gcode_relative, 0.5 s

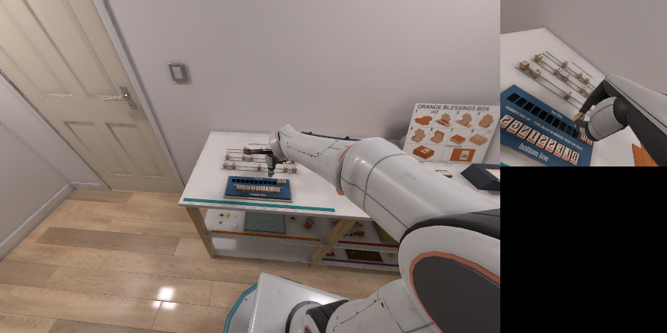R 557 229 90, 2 0 -100, 98 19 2, 6, tips 21 47 177, 22 84 178, 9 64 89, -14 61 79, -31 59 72. Base. Camera 20 179 633, 69 19 -70, 27 -96 0

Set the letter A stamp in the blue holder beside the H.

G91 G1 X-15.8 Y-24.2 Z-4.0 A0.0 B0.0 C0.0 S0.0
